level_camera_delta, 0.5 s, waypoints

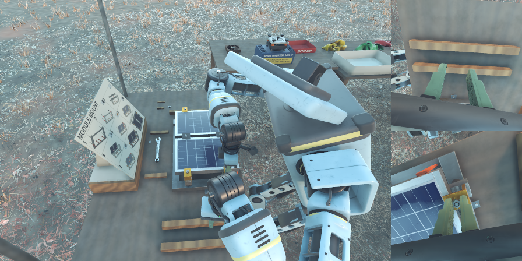R 132 715 529, 1 100 0, -4 0 -100, 12. L 68 654 271, -1 100 1, -100 -1 9, 34. Base. Camera 1643, 0 69 73, 100 0 0

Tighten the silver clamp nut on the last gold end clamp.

R499500501501628501495 L500500500500500500500 B500500500
